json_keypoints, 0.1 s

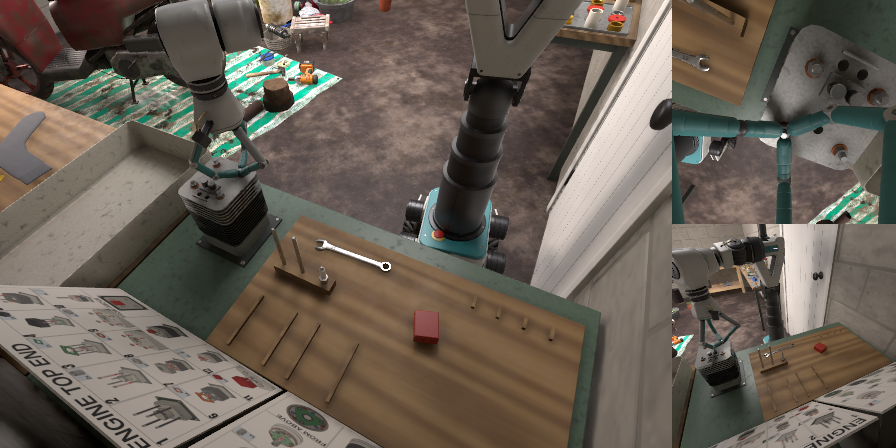R 470 -456 147, 0 0 -100, -29 -96 0, 7, tips 0 -8 165, 9 5 166, -9 5 166. Base. Camera 905 -74 662, -57 -25 -78, -32 94 -7
{"arm": {"points": [470.3, -456.6, 267.3, 474.0, -443.3, 147.3, 466.3, -468.9, 147.2], "thumb": [0.0, -8.1, 165.3], "index": [9.2, 5.1, 166.2], "middle": [-9.1, 5.5, 166.3]}, "base": [0.0, 0.0, 0.000]}

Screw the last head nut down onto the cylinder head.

{"arm": {"points": [469.5, -456.0, 266.1, 472.9, -446.3, 146.1, 466.5, -465.2, 146.1], "index": [7.2, 5.1, 165.3], "middle": [-8.1, 4.5, 165.3]}}
